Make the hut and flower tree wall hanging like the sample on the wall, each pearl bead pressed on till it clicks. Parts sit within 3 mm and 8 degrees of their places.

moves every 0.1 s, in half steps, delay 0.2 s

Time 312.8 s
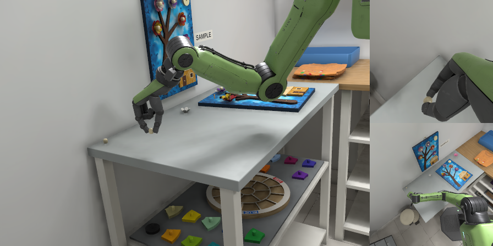C519 R469582471500600500406500533002t515533624i516558625m507544571r490540563e553563494

R501500502 B500500454
R501500502 B500500445
B500500436
B500500429
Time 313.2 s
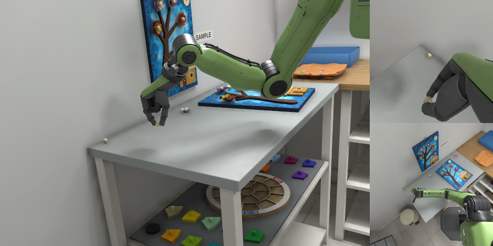C519 R473582488500600500410500543002t515533624i516558625m507544571r490540563e558563501

R501500502 B500500424
B500500422
B500500420
B500500421
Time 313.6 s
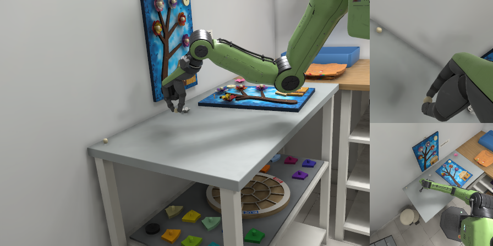C519 R487582519500600500421500562002t515533624i516558625m507544571r490540563e572563512

B500500424
B500500428
B500500434
B500500441
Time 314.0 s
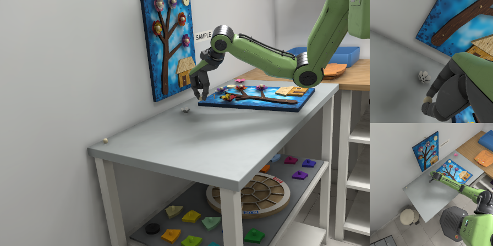C519 R506582545500600500435500576002t515533624i516558625m507544571r490540563e591563522

B500500450
B500500460
R498498499 B500500472
B500500484
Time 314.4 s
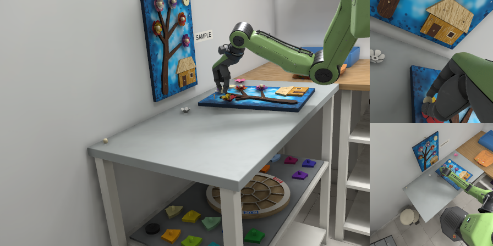C519 R529582565500600500451500587002t515533624i516558625m507544571r490540563e606563526

R497500497
hold
hold
hold
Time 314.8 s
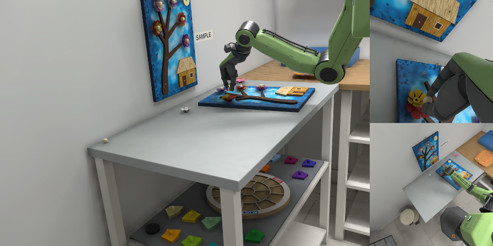C519 R534582568500600500455500589002t515533624i516558625m507544571r490540563e611563527

hold
R486488472500486500500
R472480444500474500500
R465494434500468500500
R468518437500468500500
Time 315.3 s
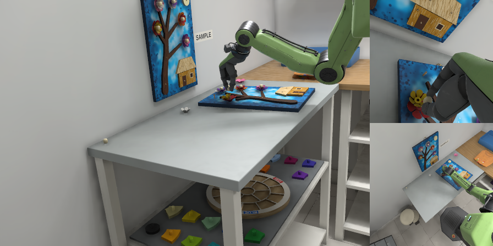C519 R534582568500600500454500589002t515533624i516558625m507544571r490540563e610564526

R472546440500468500500
R475558447499470502500
R484542465499482502500
hold
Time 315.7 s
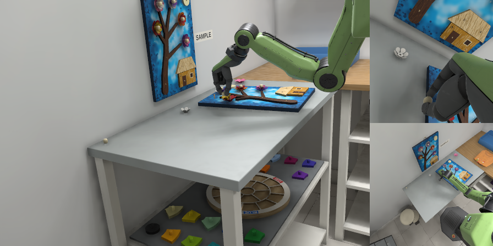C519 R526584553500600500432500574002t515533624i516558625m507544571r490540563e607568516

hold
hold
R500510500
R501522498500498500500
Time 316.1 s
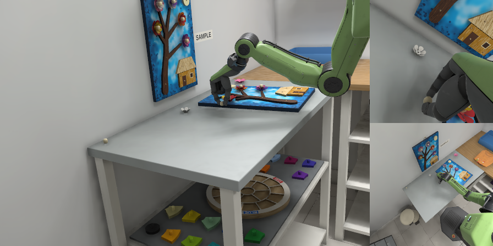C519 R524590549500600500427500568002t515533624i516558625m507544571r490540563e608570512

R501524498
R500518500
R499514502
R500512500
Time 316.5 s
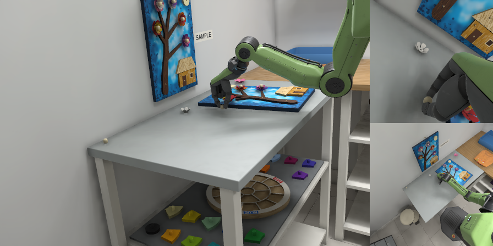C519 R524593549500600500426500567002t515533624i516558625m507544571r490540563e609570511

hold
R500502500500498500500
hold
hold
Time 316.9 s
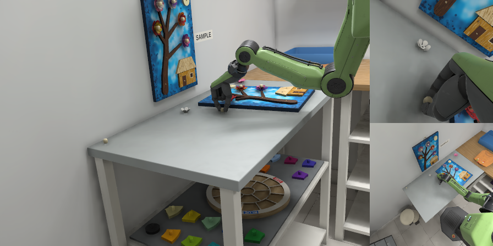C519 R524595549500600500426500567002t515533624i516558625m507544571r490540563e609570510

Ri500498500m500500499
Rt500501500i500499500
Rt500499500i500501500m500500501
Rt500497500i500502499m500500501
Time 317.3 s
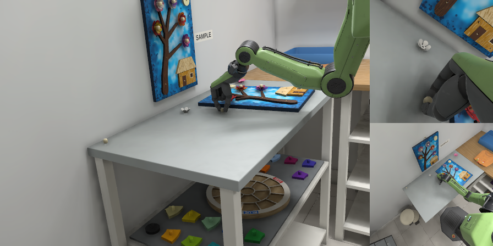C519 R524596549500600500426500567002t515533624i516558625m507544571r490540563e609570510

Rt500496500i500503500
Rt500495500i499505500
Rt500496500i499507500m500500501r500500502
Rt500497500i499506500m500500502
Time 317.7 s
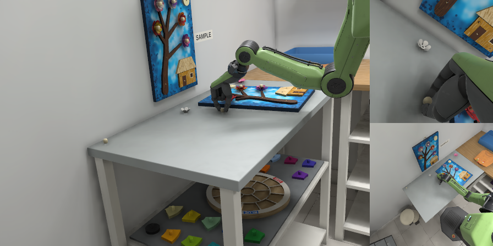C519 R524596549500600500426500567006t515531624i516560625m507544571r490540563e609570510

Rr500500503
Rm499500502
R500498500t500499500i500501500
R498484499500502500500
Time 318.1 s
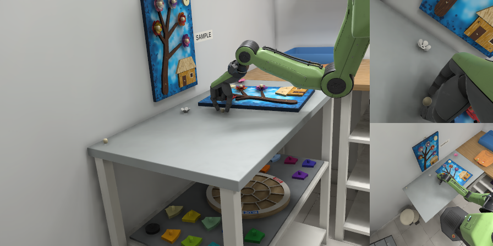C519 R524596549500600500426500567014t515526624i515567625m507544573r490540565e609570510

R501466503500504500500
R512450515498514499500
R523442527497522497500t500495500i500505500
R532446538497528495500t500492500i500509500
